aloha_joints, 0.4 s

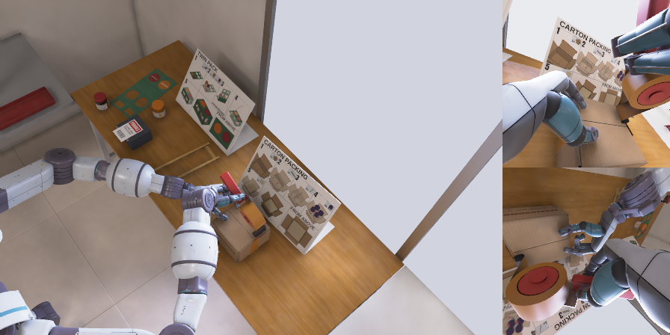R joints 110 44 -79 96 58 -57 -77, 926 -179 287, 89 -26 -36, -5 75 -66, 16, tips 26 39 153, 29 75 154, 6 75 153. L joints 88 22 -73 78 36 -23 98, 914 -153 124, 13 -86 -49, -99 -13 -3, 30, tips 25 -24 153, 22 -94 154, 9 -54 91. Torso joints 434. Base. Camera 369 -836 1828, 37 39 -84, 78 -63 5
[1.536, 0.388, -1.279, 1.361, 0.628, -0.404, 1.715, 0.25, 0.025, -0.024, 0.153, 0.022, -0.094, 0.154, 0.009, -0.054, 0.091, 1.919, 0.763, -1.378, 1.670, 1.019, -0.997, -1.339, 0.13, 0.026, 0.039, 0.153, 0.029, 0.075, 0.154, 0.006, 0.075, 0.153, 0.434, 0.000, 0.000, 0.000]

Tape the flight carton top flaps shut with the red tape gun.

[1.535, 0.386, -1.281, 1.358, 0.626, -0.404, 1.714, 0.28, 0.021, -0.021, 0.153, 0.021, -0.095, 0.154, 0.009, -0.054, 0.091, 1.842, 0.804, -1.332, 1.689, 0.964, -0.816, -1.292, 0.02, 0.020, 0.070, 0.140, 0.029, 0.058, 0.147, 0.007, 0.063, 0.148, 0.434, 0.000, 0.000, 0.000]
